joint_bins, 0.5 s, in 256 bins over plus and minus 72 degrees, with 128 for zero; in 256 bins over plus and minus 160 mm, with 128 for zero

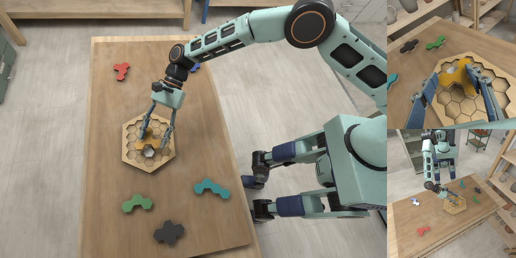R joints 27 70 13 65 48 63 55, 678 10 84, 22 78 -59, 96 -27 -1, 65. Torso joints 399. Base. Camera 584 288 719, -5 -47 -88, -99 -11 12

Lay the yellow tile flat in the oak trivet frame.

127 130 128 126 127 128 127 102 128 128 128 128
